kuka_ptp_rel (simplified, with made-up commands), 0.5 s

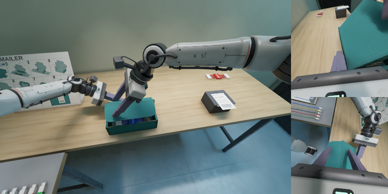R joints 100 15 -102 90 -64 48 -35, 445 126 957, -4 58 -82, 98 17 7, 70. L joints 75 39 -101 59 -26 54 -96, 585 133 826, 11 -81 -58, -99 -14 0, 0. Torso joints 344. Base. Head 1 46. Camera 150 1 1315, 70 1 -72, 2 -100 0

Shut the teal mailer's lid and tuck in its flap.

R: PTP_REL {A1 -3.24, A2 -1.64, A3 0.25, A4 -5.33, A5 0.35, A6 0.87, A7 -4.71}
R: GRIP(69.7)
L: GRIP(0.3)
